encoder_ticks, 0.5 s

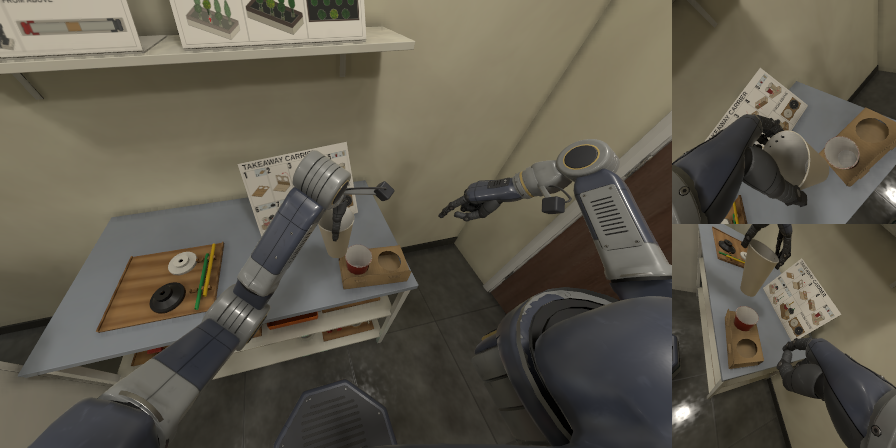R joints 90 71 -66 85 98 -89 -52, 409 -451 283, 0 0 -100, 72 69 0, 0, tips 33 78 95, 29 110 122, 6 40 64, -10 37 59, -22 37 55. L joints -24 54 -28 88 5 -105 32, 481 -116 302, 0 0 -100, -95 32 0, 86, tips 15 7 124, 21 -93 125, 4 -93 125, -12 -89 122, -27 -87 110. Torso joints 660. Base. Camera 109 -22 719, 64 -16 -75, -24 -97 0
3072,2860,1302,3015,3163,1034,1460,0,33,78,95,29,110,122,6,40,64,-10,37,59,-22,37,55,1774,2663,1735,3046,2105,858,2411,86,15,7,124,21,-93,125,4,-93,125,-12,-89,122,-27,-87,110,660,0,0,2048

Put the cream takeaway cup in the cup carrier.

3072,2859,1302,3016,3162,1034,1461,0,33,78,95,29,109,121,6,40,64,-10,38,59,-22,37,55,1594,2811,1728,2762,2086,951,2510,71,15,3,125,21,-89,126,4,-92,125,-12,-88,122,-28,-89,109,660,0,0,2048
